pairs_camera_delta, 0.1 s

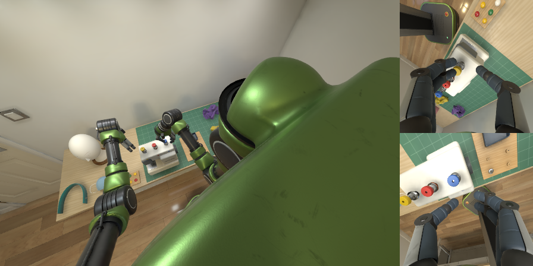R -204 47 837, 0 52 85, 99 -10 7, 28, tips 0 -23 146, 12 22 147, -12 22 147. L -430 86 817, 19 63 75, -77 -37 51, 36, tips 0 27 146, 12 -26 146, -12 -26 146. Base. Camera 1832, 0 -53 -85

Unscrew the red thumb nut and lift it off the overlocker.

R: position x=+0 y=+0 z=+0 grip=+1 thumb thumb_x=+0 thumb_y=+0 thumb_z=+0 index index_x=+0 index_y=+1 index_z=+0 middle middle_x=+0 middle_y=+1 middle_z=+0 | L: position x=+0 y=+0 z=+0 grip=-1 thumb thumb_x=+0 thumb_y=+0 thumb_z=+0 index index_x=+0 index_y=+0 index_z=+0 middle middle_x=+0 middle_y=+0 middle_z=+0 | base forward=-23 left=-56 turn_left=+2.7
